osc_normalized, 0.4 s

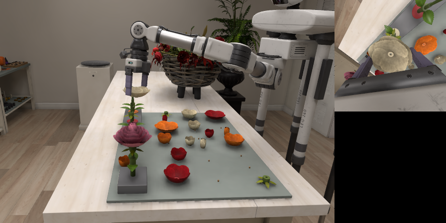R 879 53 1122, 10 12 -99, -66 -74 -15, 101. Base. Camera 1053 999 1381, -29 -90 -33, -96 29 4

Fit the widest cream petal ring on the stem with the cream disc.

[0.093, -0.086, -0.098, 0.002, 0.000, -0.096, -0.83, 0.000, 0.000, 0.000]
